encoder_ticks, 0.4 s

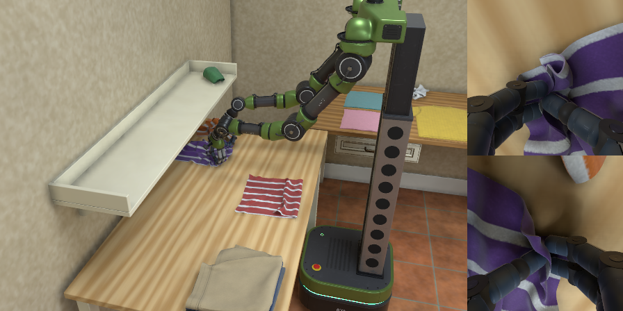R joints -11 30 55 18 -50 151, 688 -83 15, -2 -1 -100, -85 -53 2, 0, tips 0 -7 141, 12 8 144, -12 8 144. L joints -9 29 57 19 -50 150, 688 97 14, 0 0 -100, 85 -53 0, 0, tips 0 5 141, 12 -6 143, -12 -7 144. Torso joints 668. Base. Camera 60 1904 1182, 25 -82 -51, -96 -27 -2
1928,2391,2678,2248,1479,3769,0,0,-7,141,12,8,144,-12,8,144,1944,2377,2699,2260,1480,3752,0,0,5,141,12,-6,143,-12,-7,144,668,0,0,2048

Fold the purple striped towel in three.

1922,2308,2826,2238,1474,3779,0,0,7,133,12,-3,139,-12,-3,138,1937,2302,2829,2255,1470,3756,0,0,-10,133,12,5,138,-12,5,138,668,0,0,2048
